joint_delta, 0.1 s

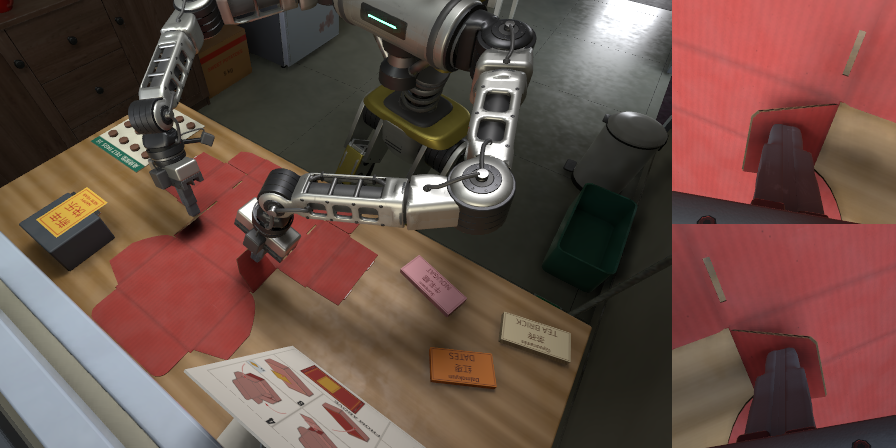R joints 82 28 -97 70 -81 62 -152, 555 -101 56, 7 33 -94, -19 93 31, 0. L joints 79 34 -94 89 80 -61 70, 517 88 57, 20 -27 -94, -19 93 -31, 0. Torso joints 381. Base. Camera 687 496 699, -41 -45 -79, -74 67 1

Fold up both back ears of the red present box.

R478475493487486476512500 L486465479467487529510500 T501 B500500500
